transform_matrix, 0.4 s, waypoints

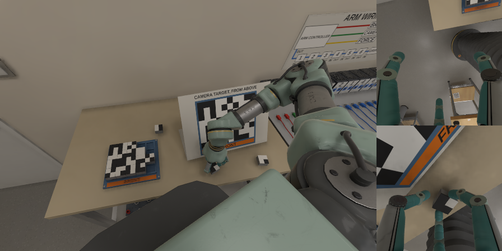R 301 -288 37, 0 0 -100, -100 4 0, 44, tips 0 -29 146, 26 14 146, -27 15 146. L 354 383 407, 0 0 -100, 0 -100 0, 142, tips 0 82 147, 71 -41 147, -71 -41 147. Base. Head -31 50. Camera 91 -40 670, 55 -33 -77, -52 -86 0
right matrix: -0.042 -0.999 -0.005 0.301 -0.999 0.042 -0.002 -0.288 0.002 0.005 -1.000 0.037; gripper: 0.044; thumb: 0.000 -0.029 0.146; index: 0.026 0.014 0.146; middle: -0.027 0.015 0.146
left matrix: 1.000 0.000 -0.002 0.354 0.000 -1.000 -0.001 0.383 -0.002 0.001 -1.000 0.407; gripper: 0.142; thumb: 0.000 0.082 0.147; index: 0.071 -0.041 0.147; middle: -0.071 -0.041 0.147
base: 0.000 0.000 0.000
head: -0.542 0.874

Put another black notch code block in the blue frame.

right matrix: -0.042 -0.999 -0.005 0.302 -0.999 0.042 -0.001 -0.288 0.001 0.005 -1.000 0.081; gripper: 0.026; thumb: 0.000 -0.026 0.145; index: 0.021 0.012 0.144; middle: -0.022 0.013 0.144
left matrix: 1.000 0.000 -0.001 0.354 0.000 -1.000 -0.001 0.383 -0.001 0.001 -1.000 0.408
